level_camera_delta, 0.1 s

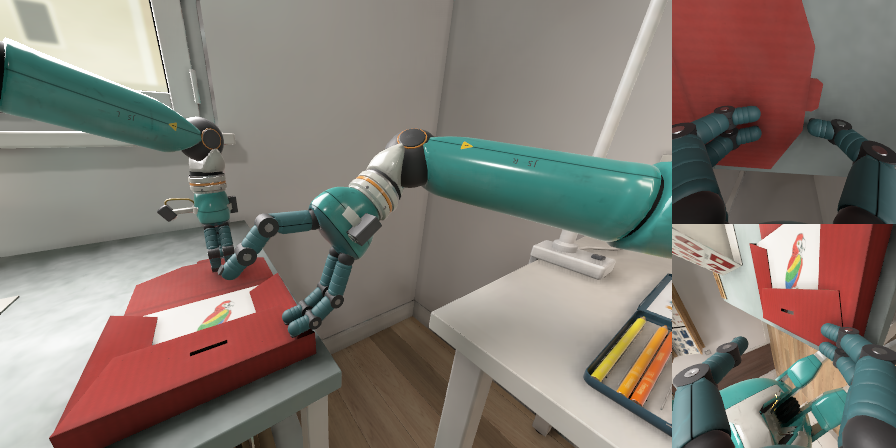R -71 158 216, -71 56 -42, 52 83 22, 81, tips 0 -49 146, 12 48 147, -12 48 147. L -227 238 427, 2 100 -4, -48 4 88, 46, tips 0 32 130, 12 -31 131, -12 -31 131. Base. Head 0 20. Camera 970, 0 34 94, 100 0 0

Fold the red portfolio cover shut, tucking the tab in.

R502509499499500500515t500500500i500517498m500512499 L503503496500500500501t500500500i500499500m500500500 B500500500
